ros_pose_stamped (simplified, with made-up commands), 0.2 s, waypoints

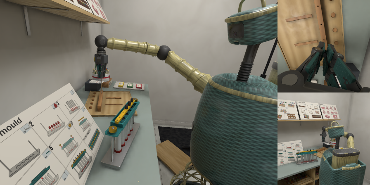R 864 -173 193, 0 1 -100, 100 4 0, 8. Base. Camera 282 745 474, 28 -89 -35, -94 -33 8
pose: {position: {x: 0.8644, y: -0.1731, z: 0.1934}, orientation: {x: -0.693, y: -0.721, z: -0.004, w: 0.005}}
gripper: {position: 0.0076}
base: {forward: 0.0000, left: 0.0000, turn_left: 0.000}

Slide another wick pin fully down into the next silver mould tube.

pose: {position: {x: 0.8647, y: -0.1737, z: 0.2090}, orientation: {x: -0.693, y: -0.721, z: -0.004, w: 0.006}}
gripper: {position: 0.0000}
base: {forward: 0.0000, left: 0.0001, turn_left: 0.000}
